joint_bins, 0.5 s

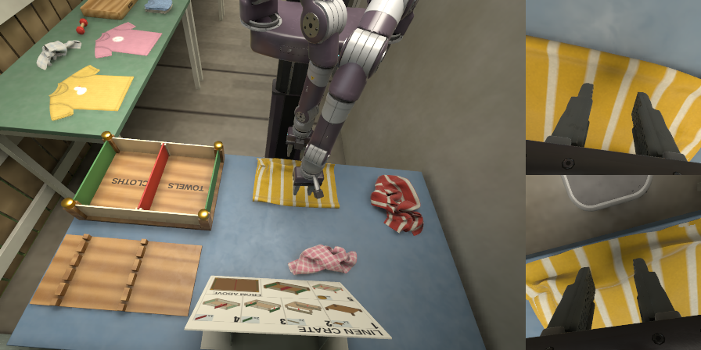R joints -44 50 78 54 -8 -2 57, 241 -13 873, -1 0 -100, 8 100 0, 42. L joints -27 77 29 60 -1 14 -149, 416 11 872, 0 0 -100, 7 -100 0, 42. Torso joints 968. Base. Camera 877 -158 1644, -56 2 -83, -6 100 6

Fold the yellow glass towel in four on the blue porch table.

124 132 123 127 122 131 124 114 126 136 121 119 127 138 117 115 128 128 128 128
